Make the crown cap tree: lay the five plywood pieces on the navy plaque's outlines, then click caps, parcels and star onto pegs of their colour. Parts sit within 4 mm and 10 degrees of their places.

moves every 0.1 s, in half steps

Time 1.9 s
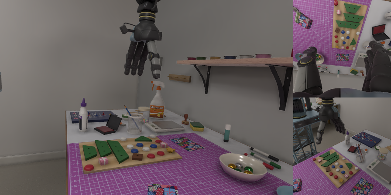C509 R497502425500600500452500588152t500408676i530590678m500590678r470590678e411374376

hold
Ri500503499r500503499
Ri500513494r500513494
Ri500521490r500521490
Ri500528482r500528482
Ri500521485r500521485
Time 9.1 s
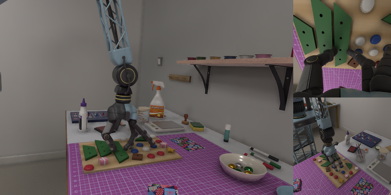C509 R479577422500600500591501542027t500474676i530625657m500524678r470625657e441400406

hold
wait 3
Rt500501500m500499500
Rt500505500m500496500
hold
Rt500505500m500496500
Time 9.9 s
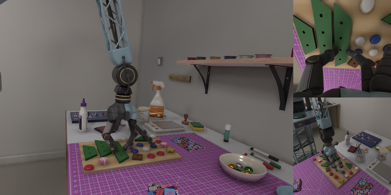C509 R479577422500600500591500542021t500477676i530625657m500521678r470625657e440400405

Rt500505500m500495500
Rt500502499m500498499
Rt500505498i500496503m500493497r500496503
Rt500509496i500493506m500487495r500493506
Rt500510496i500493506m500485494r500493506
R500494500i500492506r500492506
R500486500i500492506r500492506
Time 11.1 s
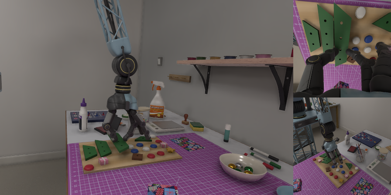C509 R478566425500600500591500542021t500478676i530606671m500521678r470606671e433393405

R481416551i500492504r500492504
R475412565
R472414575
R466420583i500496502r500496502
R463428586
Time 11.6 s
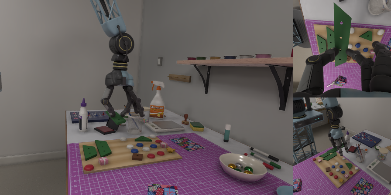C509 R472545441500600500591500542021t500478676i530597675m500521678r470597675e415382407

R457438592
R456446597
R451456601
R449464601
R446474602
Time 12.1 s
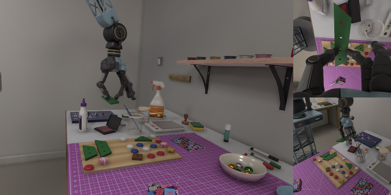C509 R460532465500600500591500542020t500478676i530594677m500521678r470594677e402378412

R444484603
R439494602
R437502601
R436512599
R435520597502498499500
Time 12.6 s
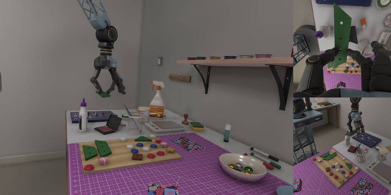C509 R445531491500600499591500542020t500478676i530594677m500521678r470594677e397381424

R435528595
R432534592
R432542588
R431548584
R432554580
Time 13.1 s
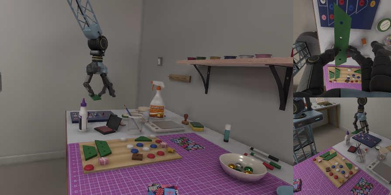C509 R428540513500600499590500543020t500478676i530594677m500521678r470594677e393389440

R431558578
R431564571
R432566567
R435568559
R441568551
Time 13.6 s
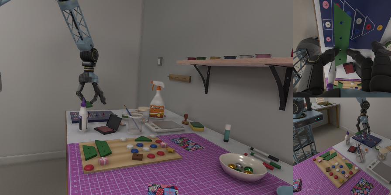C509 R411556531500600500590500543020t500478676i530594677m500521678r470594677e387402457

R452562539
R463550529
R477536518
R487522511
R495510504
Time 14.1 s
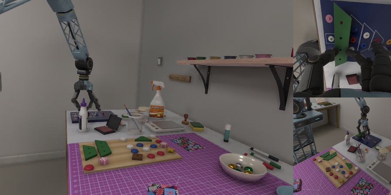C509 R402568538500600500590500543020t500478676i530594677m500521678r470594677e384411466

hold
hold
hold
hold
R501504502
R501508504
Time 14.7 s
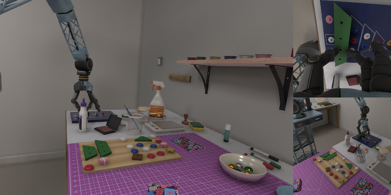C509 R402569538500600500590500543020t500478676i530594677m500521678r470594677e384411466

R499512504
R499510503500502500500
R500510500
R502510499
R500512500
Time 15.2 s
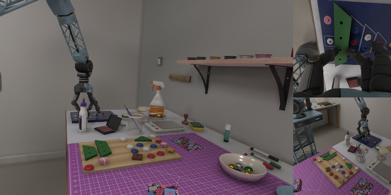C509 R402571539500600500591500542020t500478676i530594677m500521678r470594677e384413467

R500512500
R500512500
R499512498
R499512498
R500510500
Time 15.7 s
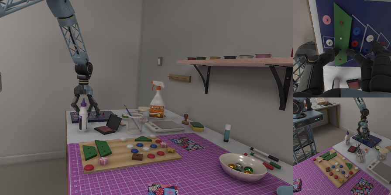C509 R402575539500600500591500542020t500478676i530594677m500521678r470594677e384415469

R502506499
R500500500
hold
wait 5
Rt500507497i500506497m500488496r500506497
Rt500502499i500517491m500495498r500517491
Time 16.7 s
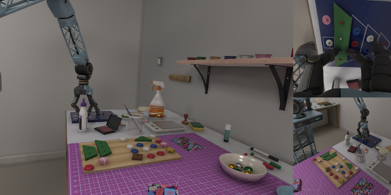C509 R402575539500600500591500542021t500477676i530597676m500521678r470597676e384415469

Rt500497500i500523486m500502500r500523486
Rt500496500m500503500
Rt500495500i500514490m500504500r500514490
Rt500495500i500510491r500510491
Ri500507494m500501500r500507494
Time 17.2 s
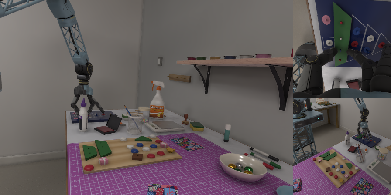C509 R402575539500600500591500542028t500473676i530622659m500525678r470622659e384415469

hold
R502492499t500500501
R501480497t500501500
R504464492
R506450487
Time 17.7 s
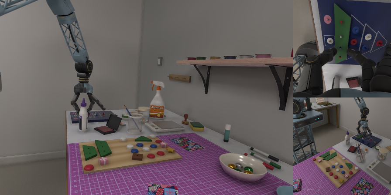C509 R402571538500600500591500542029t500472676i530625657m500525678r470625657e384413467

R513432477
R518418466
R525410454
R530408446
R534410436
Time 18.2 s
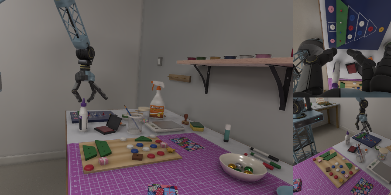C509 R407552530500600501591499542029t500473676i530625657m500525678r470625657e384398454

R537414429
R541424421
R546432417
R549442412
R551450407
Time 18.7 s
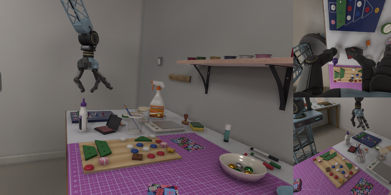C509 R419532508500600501591499542029t500473676i530625657m500525678r470625657e386383434

R552462403
R553472400498502501500
R555486399
R556496397
R557510399
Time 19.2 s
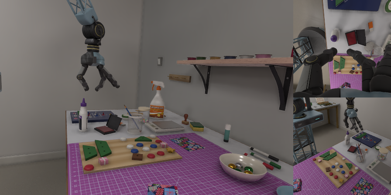C509 R433528483500600501591500542029t500473676i530625657m500525678r470625657e388375417

R555520399
R551534401
R550544403
R549552408
R547560413
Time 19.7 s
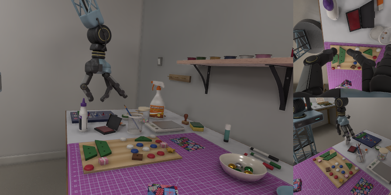C509 R446538459500600500591500542029t500473676i530625657m500525678r470625657e396375411

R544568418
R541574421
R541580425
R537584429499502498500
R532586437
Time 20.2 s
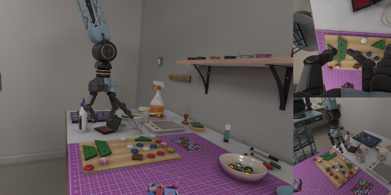C509 R456558440500600500591500541029t500473676i530625657m500525678r470625657e413383412

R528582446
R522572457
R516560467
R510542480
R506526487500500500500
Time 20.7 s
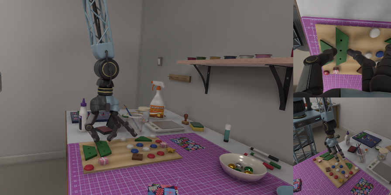C509 R461573432500600500591500541029t500473676i530624657m500525678r470624657e429393413

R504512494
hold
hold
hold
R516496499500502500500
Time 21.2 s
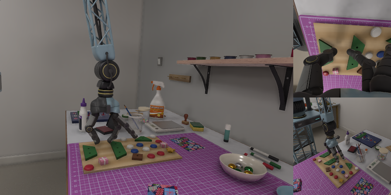C509 R461574431500600500591500541029t500473676i530624657m500525678r470624657e430395413

R534494501500504500500
R551494502500504500500
R556498503500504500500
R549504501500504500500
R534508499500504500500
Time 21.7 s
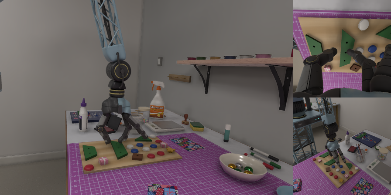C509 R473574431500600500593500538029t500473676i530624657m500525678r470624657e434397411

R517506501
hold
hold
hold
R502496499
R505492496
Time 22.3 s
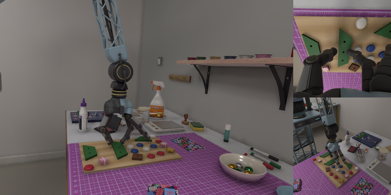C509 R474574431500600500593500537029t500473676i530624657m500525678r470624657e435398411

R513492494500502500500
R520498489
R520504489500502500500
R518508490
hold
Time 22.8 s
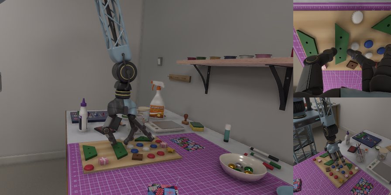C509 R478574429500600500593500536029t500473676i530624657m500525678r470624657e437398409

hold
R500500500
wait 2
R499502498
R497506499
R497510499
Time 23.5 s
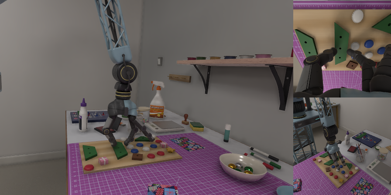C509 R479574429500600500593500536029t500473676i530624657m500525678r470624657e438399409

R498512501
R500512500
R500512500
R500512500
R500510500
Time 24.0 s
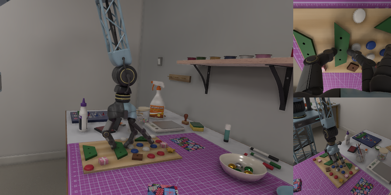C509 R478577429500600500593500536028t500473675i530624657m500525678r470624657e439401410

R500498500
Rt500500501
hold
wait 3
Rt500504500m500497500
Rt500505500m500495500
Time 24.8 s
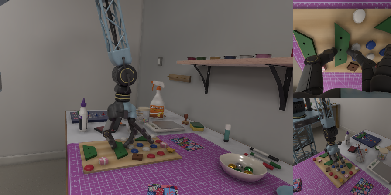C509 R478577429500600500593500536027t500474676i530624657m500525678r470624657e439401410

Rt500505500
Rt500506500m500495500
Rt500506500m500495500
Rt500505500m500495500
Rt500502499m500497499
Rt500506497i500497503m500491496r500497503
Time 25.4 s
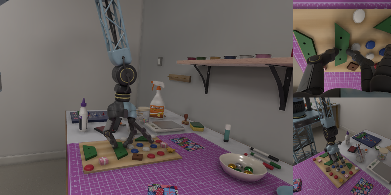C509 R478576429500600500593500536020t500478677i530624657m500522679r470624657e439400410

Rt500509496i500493506m500486494r500493506
Rt500511496m500484494
R500498500i500492506r500492506
R500492500i500492506r500492506
R501480502i500492506r500492506
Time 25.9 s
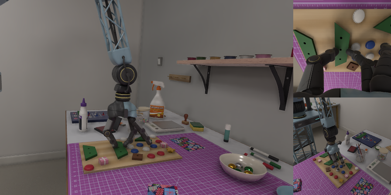C509 R478576429500600500593500536020t500478676i530614665m500522678r470614665e439400410

R497468503i500492505r500492505
R494454508i500492505r500492505
R492440513i500492505r500492505
R487424523i500492505r500492505
R482412534i500492504r500492504
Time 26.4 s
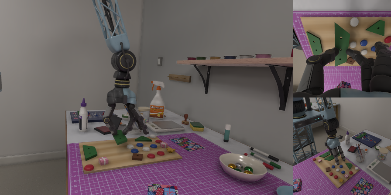C509 R477564432500600500593500536020t500478676i530604672m500522678r470604672e429392408

R475408546
R468408557500498500500
R461414568i500496502r500496502
R458420575
R454432585498498501500
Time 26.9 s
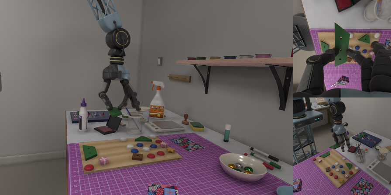C509 R467540448501600500593499537020t500478676i530595676m500522678r470595676e410380407

R450444590
R447456595501498502500
R446466598501498502500
R445478601
R442490606500498500500
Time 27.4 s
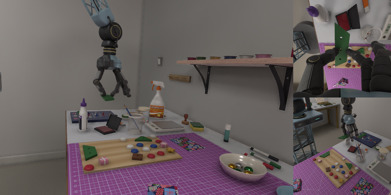C509 R455531470500600500592500538020t500478676i530595677m500522678r470595677e399377414

R442500604
R444508603500498500500
R443516601
R441524602503498501500
R444532599503498501500
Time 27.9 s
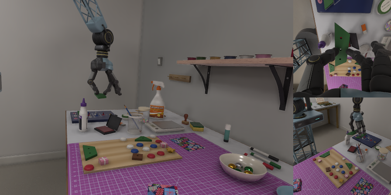C509 R439534498500600500592500539020t500478676i530595677m500522678r470595677e396382427

R446536598502498499500
R446542598502498499500
R446546596502498499500
R448550591
R450554590502498499500
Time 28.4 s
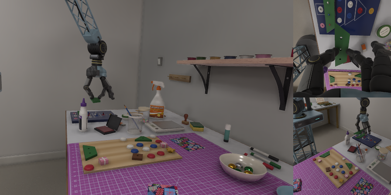C509 R425545522500600499591500541020t500478676i530595677m500522678r470595677e393393445

R449560589
R453566585502496499500
R455566580
R459566575
R466560562
